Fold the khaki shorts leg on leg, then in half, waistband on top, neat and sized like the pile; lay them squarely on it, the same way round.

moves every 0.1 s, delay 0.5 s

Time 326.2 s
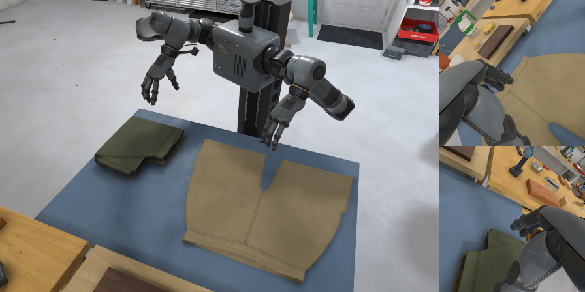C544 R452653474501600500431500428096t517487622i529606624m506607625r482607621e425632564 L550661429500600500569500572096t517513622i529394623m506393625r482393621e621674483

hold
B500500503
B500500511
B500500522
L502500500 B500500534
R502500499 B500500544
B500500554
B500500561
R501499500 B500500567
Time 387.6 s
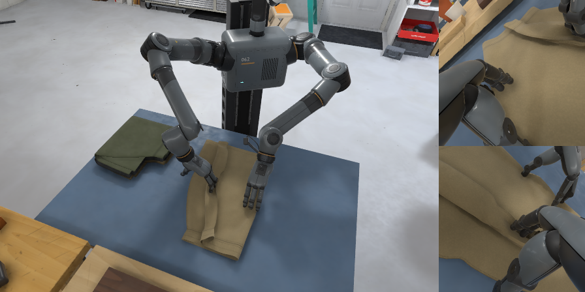C544 R484717426481598507595520478096t517487622i529607623m506607625r482607621e446622498 L535722413499600497536503593096t517509622i529394623m506393625r482393621e613646490

hold
Ri500504499
hold
Ri500504498 Lm500500501
Lm500499500r500499500
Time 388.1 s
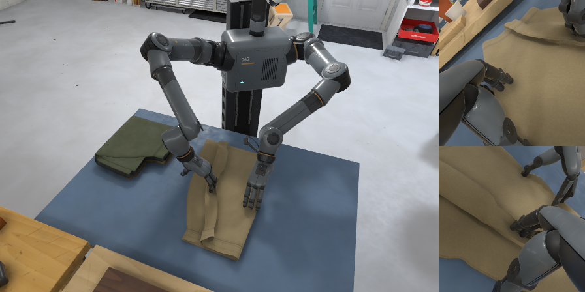C544 R484717426481598507595520478096t517487622i529603624m506607625r482607621e446622498 L535722413499600497536503593096t517509622i529394623m506393625r482393621e613646490

hold
Ri500500501
Ri500499501
Lr500501500
hold
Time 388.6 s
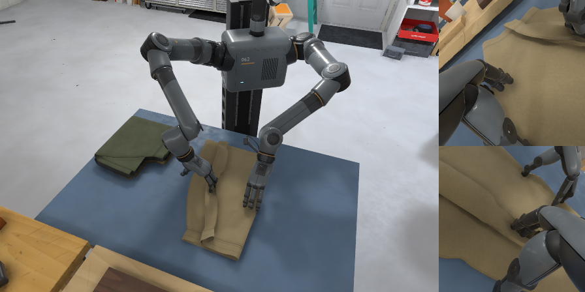C544 R484717426481598507595520478096t517487622i529607623m506607624r482607621e446622498 L535722413499600497536503593096t517509622i529394623m506393625r482393621e613646490

R496501500
R493501500i500499500m500500501
R491501501
R491500501m500499501
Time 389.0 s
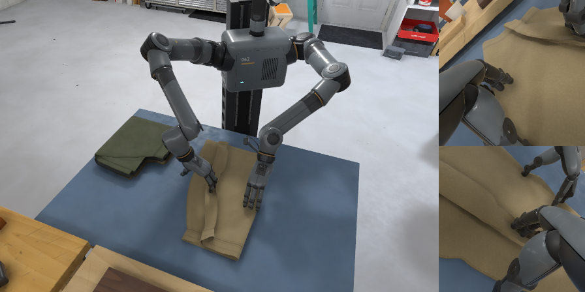C544 R484717426481598507595520478096t517487622i529607623m506607624r482607621e446622498 L535722413499600497536503593096t517509622i529394623m506393624r482392621e613646490

R491500500
R492500500 Lm500501500
R492501501m500499500
R492500501
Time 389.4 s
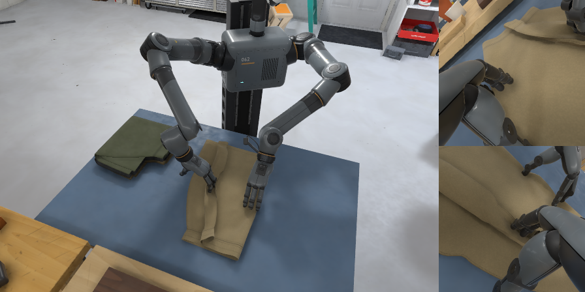C544 R482717426481598507595520478096t517487622i529606623m506608625r482607621e445622499 L535722413499600497536503593096t517509622i529394623m506393624r482393621e613646490

R491501501
R491501500 Lm500500501
R491502501
R492502501
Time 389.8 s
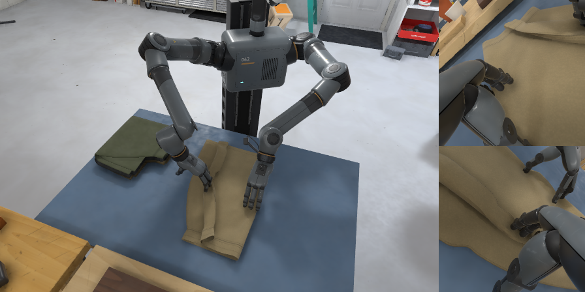C544 R478717427481598507595520478096t517487622i529606623m506607625r482607621e443623501 L535722413499600498536503593096t517509622i529394623m506393624r482393621e613646490

R492502501
R491501500
R491501500
R491501501
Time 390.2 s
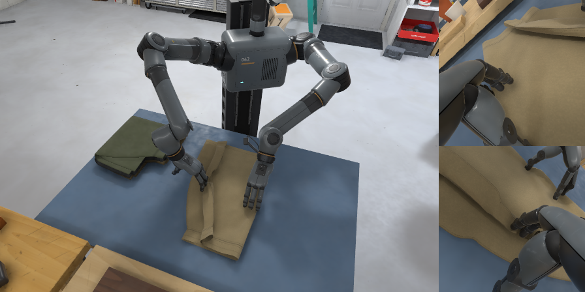C544 R474717428481598507595520478096t517487622i529606623m506607625r482607621e442623502 L535722413499600498536503593096t517509622i529394623m506393625r482393621e613646490

R492501501
R492501501
R492502501
R491502500 Lm500500499
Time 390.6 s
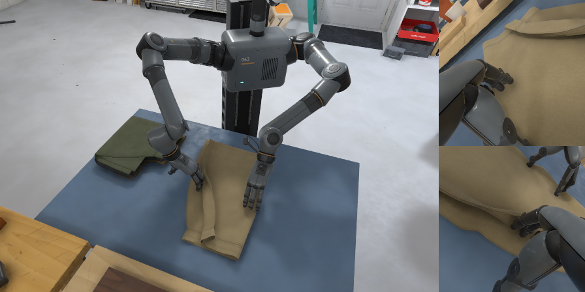C544 R471717428481598507595521478096t517487622i529606623m506607625r482607621e440624503 L535722413499600497536503593096t517509622i529394623m506393625r482393621e613646490

R491501500
R492501500
R495501500
R499501500
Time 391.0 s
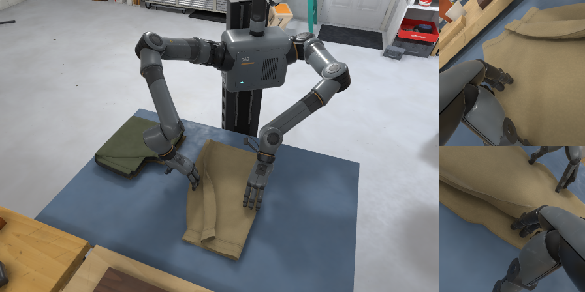C544 R466718429481598507595521478096t517487622i529606623m506607625r482607621e439624504 L535722413499600497536503593096t517509622i529394623m506393625r482393621e613646490

Lm500500501
Lt501499501
Re503497498
hold
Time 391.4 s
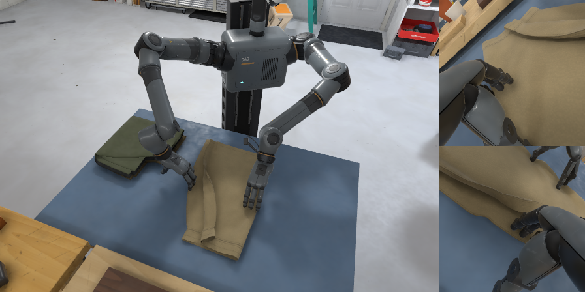C544 R463718429481598507595521478096t517487622i529606623m506607625r482607621e439624504 L535722413499600498536503593096t517509622i529394623m506393624r482393621e613646490

L501505500
hold
L501504500
Lt500499500m500501500
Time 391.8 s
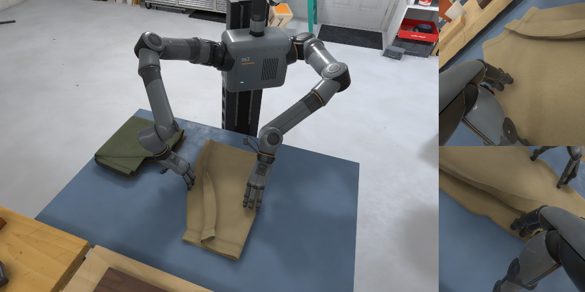C544 R463718429481598507595521478096t517487622i529606623m506607625r482607621e439624504 L535722413499600497536503593096t517509622i529394623m506393625r482393621e613646490

hold
hold
hold
hold
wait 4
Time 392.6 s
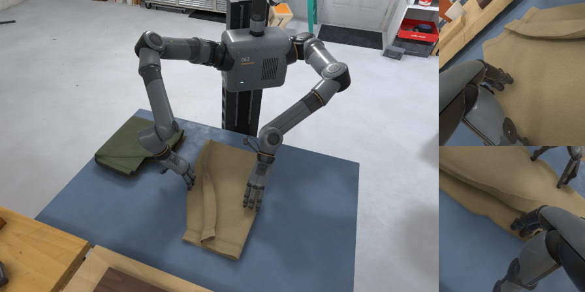C544 R463718429481598507595521478096t517487622i529606623m506607625r482607621e439623504 L535722413499600497536503593096t518509622i529394623m506393625r482393621e613646490

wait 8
Lm500500501
hold
hold
hold
hold
hold
Lm500501500
hold
R501494498
R502484495 Lm500501500
R503474493 Lt499499500
R503469491
R504467491
R504466490
R504469491 Lt500499500m500501500
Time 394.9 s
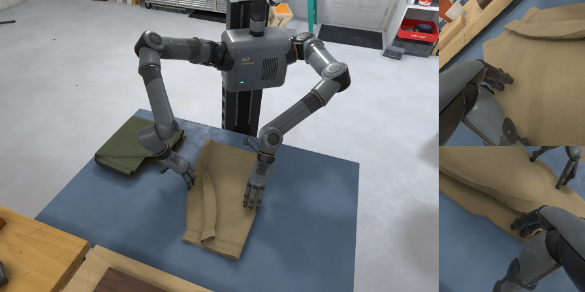C544 R464715429481598507595521478096t517487622i529606623m506607625r482607621e439623505 L535722413499600497536503593096t518509622i529394623m506393625r482393621e613646490

R504474493
R502484495
hold
R500500499
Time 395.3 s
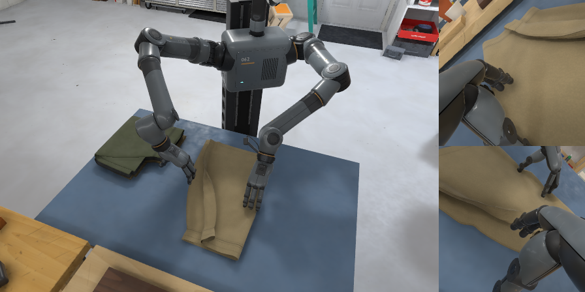C544 R465701425481598507595521478096t517487622i529606623m506607625r482607621e440620506 L535722413499600497536503593096t517509622i529394623m506393625r482393621e613646490

hold
L501504500
hold
R500501499
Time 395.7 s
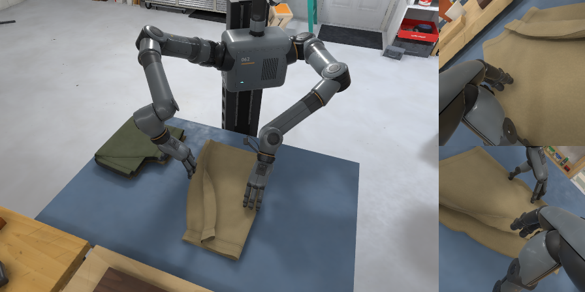C544 R466693423481598507595521478096t517487622i529606623m506607625r482607621e441619506 L535722413499600498536503593096t517509622i529394623m506393624r482393621e613646490

hold
hold
R501501499 Lr500499500
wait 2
R499500499
R496498499500501500500
R492496498499502500500 Lr500501500
R488494497498504501500 Lm500501501
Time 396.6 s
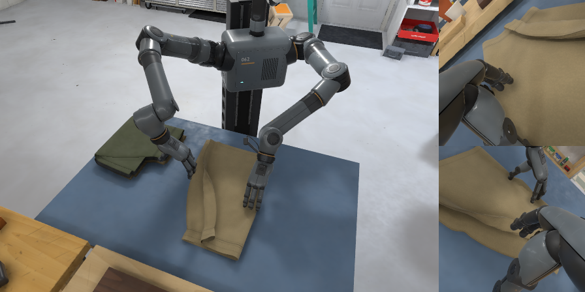C544 R466693423481598507595521478096t517487622i529606623m506607625r482607621e441619505 L535722413499600498536503593096t517509622i529394623m506393624r482393621e613646490

R484492497498505501500e497497506
R480491497498506501500e497496507
R476489497497507501500e494497510
R472488498497508501500e492499512
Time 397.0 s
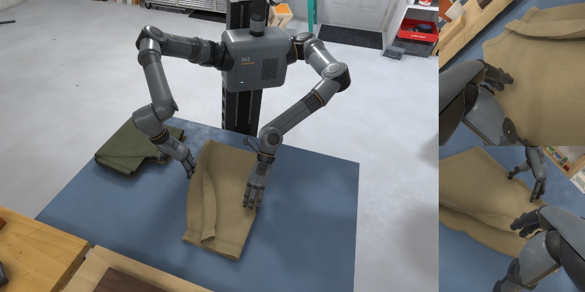C544 R464692422481598507595521476096t517487622i529606623m506607625r482607621e440619506 L535722413499600498536503593096t517509622i529394623m506393624r482393621e613646490

R470487498497509501500e491500512
R468488499497510501500e490502513
R466490500496511500500e489503514
R465492502496511499500e488505515 Lm500501500
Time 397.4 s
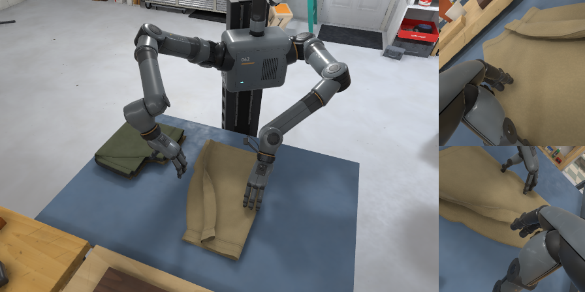C544 R456688421480598505592521467096t517487622i529606623m506607625r482607621e438618509 L535722413499600497536503593096t517509622i529394623m506393625r482393621e613646490

R466494503497511498500e488507514
R467498503498512497500e488510512
R470502503498512496500e488513511
R472506502498511496500e489514509
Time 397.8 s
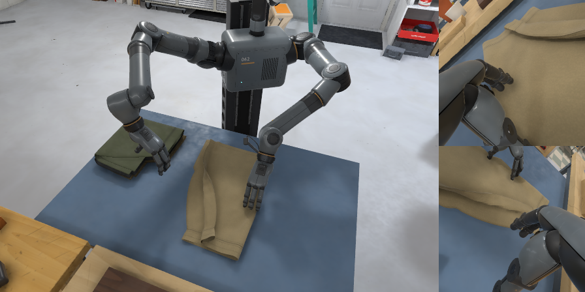C544 R440682421480598502585518450096t517487622i529606623m506607625r482607621e434619515 L535722413499600497536503593096t517509622i529394623m506393625r482393621e613646490

R477511501499510495500e489518507
R482516500500510494500e490520504
R489520498501509493500e491522501
R496522494501508493500e493522498
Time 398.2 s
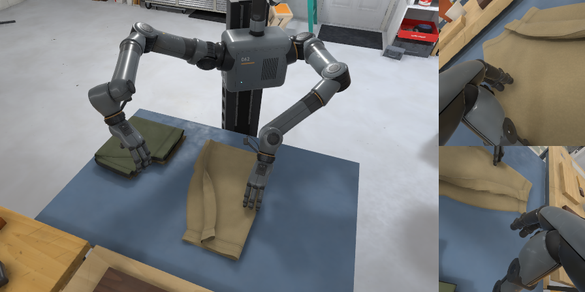C544 R427681423485599501577513437096t517487622i529606623m506607625r482607621e428623521 L535722413499600497536503593096t517509622i529394623m506393625r482393621e613646490

R505524490502506493500e495523492
R511527488503504493500e498523488
R518526484502502494500e500522484
R525524481503501495500e503520482
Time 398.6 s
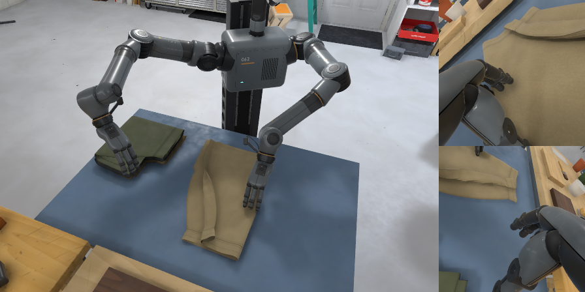C544 R419688423496600503566505425096t517487622i529606623m506607625r482607621e424632523 L535722413499600497536503593096t517509622i529394623m506393625r482393621e613646490

R532522479503500495500e506516479
R537519478503499496500e508515478
R541515477503497498500e511512475 Lt501499500
R544511477502496499500e512508473
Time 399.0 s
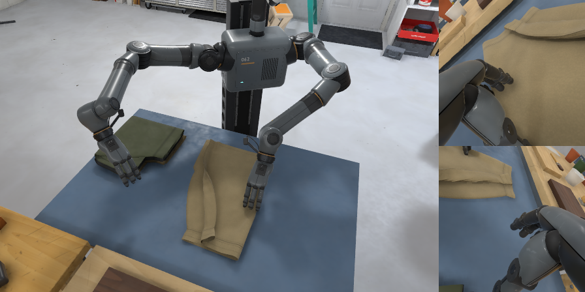C544 R425700418506600507562501422096t517487622i529606623m506607625r482607621e423642518 L535722413499600497536503593096t517509622i529394623m506393625r482393621e613646490

R545507477502496500500e515504473
R546504478502495502500e517500473 Le500502501
R547501479501495503500e518497474
R547498481501495503500e519495475
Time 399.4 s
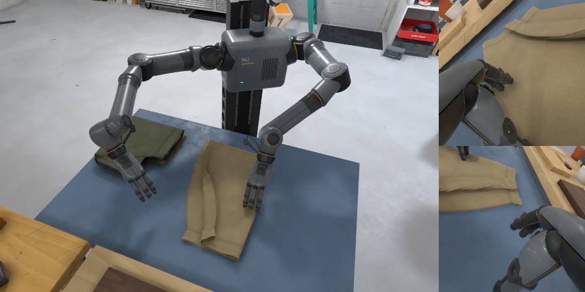C544 R441707409511599512565502424096t517487622i529606623m506607625r482607621e426649508 L535722413499600497536503593096t517509622i529394623m506393625r482393621e613646490

R545495483501495503500e520493476 L500505500t500499501
R542493484500495505500e521490478
R539491485500495506500e522488480 Lm500499500
R535489487499496506500e520487483 Lm500499500
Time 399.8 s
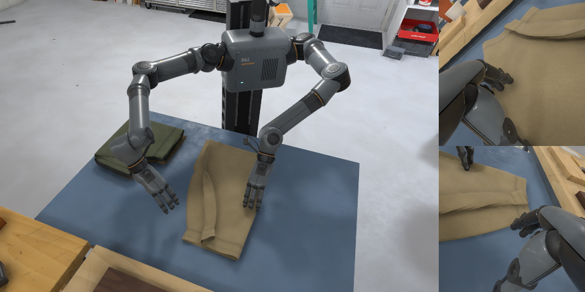C544 R459709400508598515569506428096t517487622i529606623m506607625r482607621e434649496 L535722413499600497536503593096t518509621i529394623m506393625r482393621e613646490

R532488489499497505500e519486485
R528489491499497505500e518488487 L501504500
R524489491498497506500e516489490
R520489492498498505500e514489492 Lt500499500
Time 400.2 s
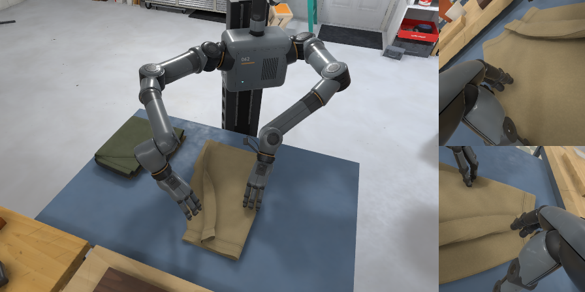C544 R477706394500599517574511433096t517487622i529606623m506607625r482607621e443645486 L535722413499600497536503593096t517510622i529394623m506393625r482393621e612645490

R517490494498498504500e512489494
R513492495499499504500e510493496
R510493496499499503500e508494496
R506495497499499502500e505494498
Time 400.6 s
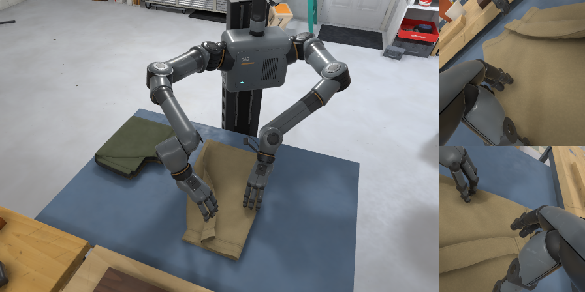C544 R490700389490598515576517437096t517487622i529606623m506607625r482607621e451640480 L535722413499600498536503593096t517509622i529394623m506393624r482393621e612645490

R503498498
hold
hold
hold
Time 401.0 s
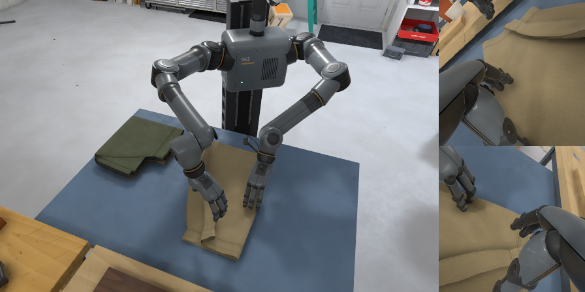C544 R495696387485598513576520438096t517487622i529606623m506607625r482607621e455636478 L535722413499600498536503593096t517509622i529394623m506393624r482393621e612645490

hold
hold
hold
hold
hold
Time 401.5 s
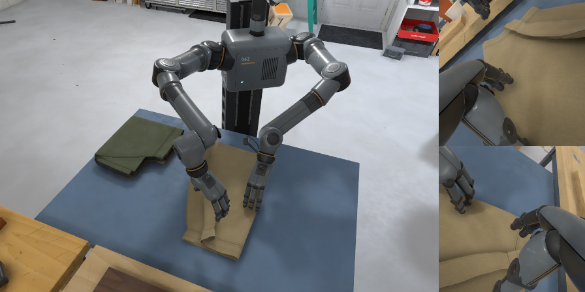C544 R495696387485598513576520438096t517487622i529606623m506607625r482607621e456635478 L535722413499600497536503593096t517509622i529394623m506393625r482393621e612645490

Lm500501500
hold
hold
hold
Lm500500501
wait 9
Lm500500499
hold
R501503499
R501508500
R501512500
R501515499
R502518499 Lm500501501
R503520499
R503521499
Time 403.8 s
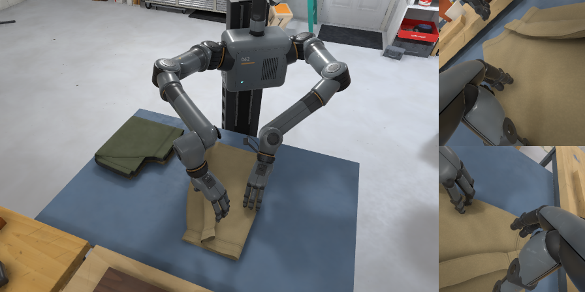C544 R496698387485598513576520438096t517487622i529606623m506607625r482607621e456636477 L535722413499600498536502593096t517509622i529394623m506393624r482393621e612645490

R502521499
R502520499
R502518499
R502517500e503505497 Lt501499500
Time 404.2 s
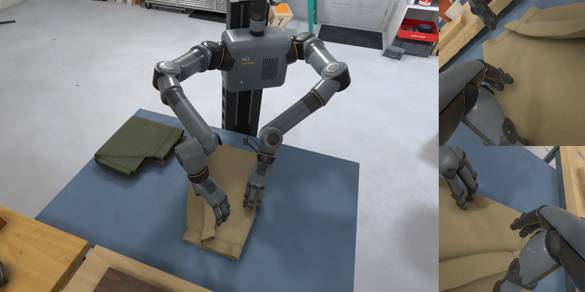C544 R496705387485598513576520438096t517487622i529606623m506607625r482607621e457639477 L535722413499600498536502593096t517509622i529394623m506393624r482393621e612645490

R502514500e503502498
R499509499
R494505500 Lt500498501
R491502501 Lt500499500
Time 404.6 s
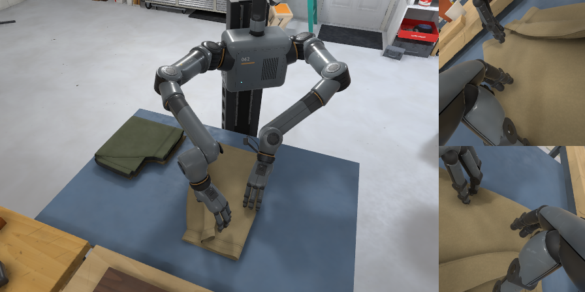C544 R497714387485598513576520438096t517487622i529606623m506607625r482607621e458643476 L535722413499600497536503593096t517509622i529394623m506393625r482393621e612645490

R490500501
R490501501m500500499
R490501501 Lm500500501
R490501501
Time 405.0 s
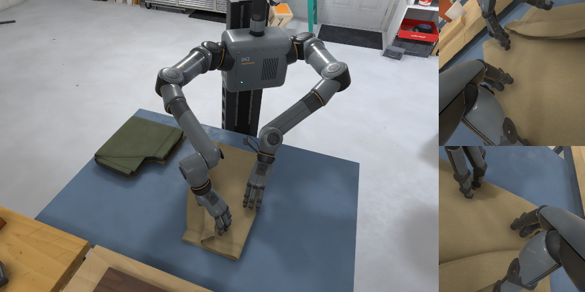C544 R496717387485598513576520438096t517487622i529606623m506607625r482607621e458644475 L535722413499600497536503593096t518510622i529394623m506393625r482393621e612645490

R490500501
R490501501
R490501501
R490501501 Lm500500499
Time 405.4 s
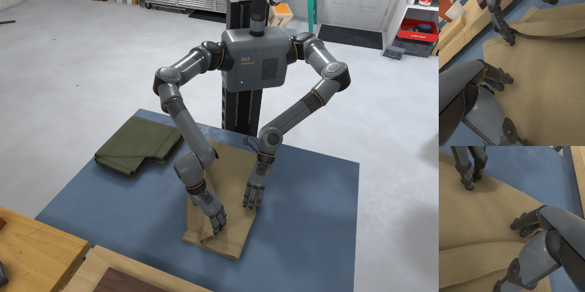C544 R492717388485598512576520438096t517487622i529606623m506607624r482607621e456644477 L535722413499600497536503593096t518510622i529394623m506393625r482393621e612645490

R490501501
R490501501
R490500501
R490500501
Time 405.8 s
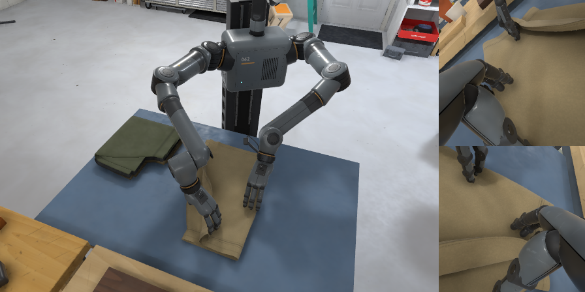C544 R488717388485598512576520438096t517487622i529606623m506607624r482607621e453644478 L535722413499600497536503593096t518509622i529394623m506393625r482393621e612645490

R490501501
R493501500 Lm500500501
hold
hold
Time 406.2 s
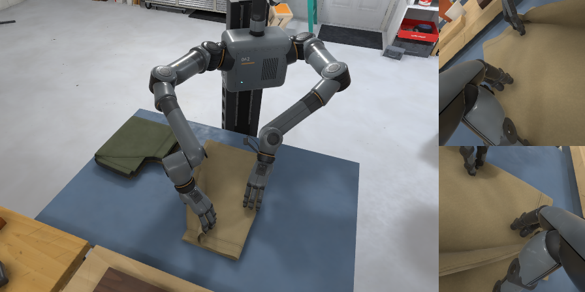C544 R484717389485598512576520438096t517487622i529606623m506607624r482607621e451644479 L535722413499600498536503593096t518510622i529394623m506393624r482393621e612645490

R500501500
hold
hold
hold
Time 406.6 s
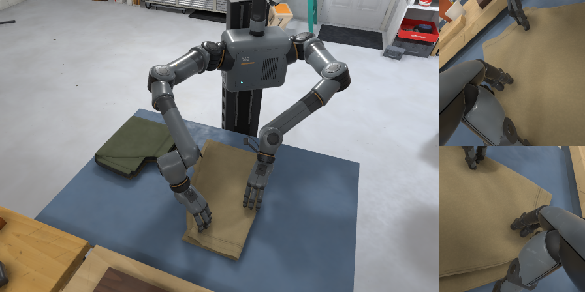C544 R481717390485598512576520438096t517487622i529606623m506607624r482607621e450644480 L535722413499600497536503593096t517509622i529394623m506393625r482393621e612645490

Lm500501500
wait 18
Lt500499500
hold
hold
hold
hold
hold
hold
hold
R499499499
R497494500
R495488501
R494484502 Lt499498501m500500501
R494484503e496488505
R497486505500503500500e493488508
R500490507499507500500
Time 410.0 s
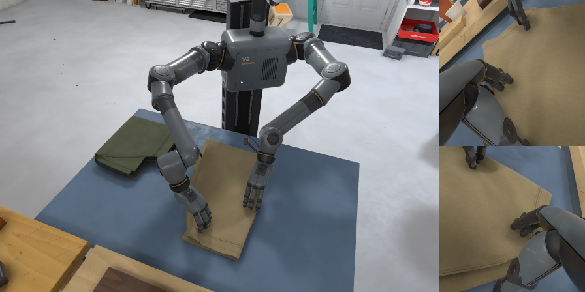C544 R480716390485598513576520438096t517487622i529606623m506607624r482607621e450644480 L535722413499600497536503593096t517510621i529394623m506393624r482393621e612645490

R502494510498510500500
R502496512498511500500 Lt500499500
R502498513498512499500 Lm500500499
R502500515498513499500
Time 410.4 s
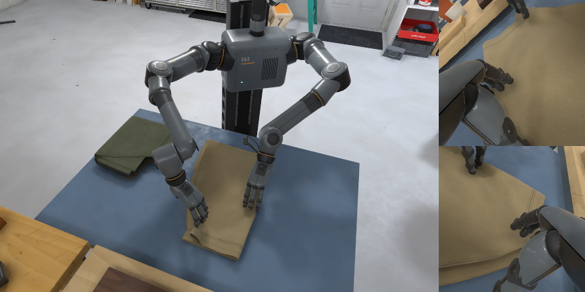C544 R478709391485598512575520437096t517487622i529606623m506607624r482607621e447639483 L535722413499600497536503593096t517510622i529394623m506393625r482393621e612645490

R503500516498514499500 Lt500498500
R504501517498515499500
R504502518498516499500 Lt500498501
R504503519497517499500
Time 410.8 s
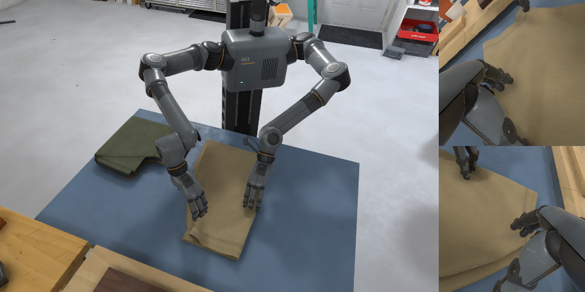C544 R479707396487599511564517425096t517487622i529606623m506607624r482607621e441635490 L535722413499600497536503593096t517509622i529394623m506393625r482393621e612645490

R503503520497517499500 Lm500500501
R504503520497517499500
R504504520498518499500 Lt501499500
R504504520498518499500
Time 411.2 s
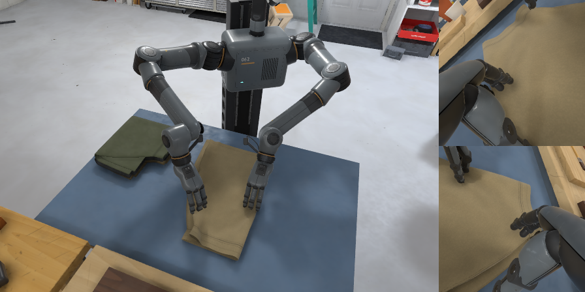C544 R480707404491599510545513412096t517487622i529606623m506607624r482607621e435633497 L535722413499600498536503593096t517509622i529394623m506393624r482393621e612645490

R504504519497517499500
R504504519497517499500
R504504518497516499500
R504504517498515499500
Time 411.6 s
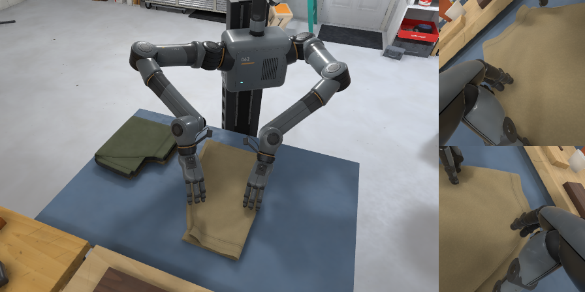C544 R482709414495600507518508402096t517487622i529606623m506607624r482607621e431632504 L535722413499600498536503593096t517509622i529394623m506393625r482393621e612645490

R503504516498515499500 Lt500499500
R503504515498514499500
R503504514498512500500
R503504512499511500500 Lt500498501
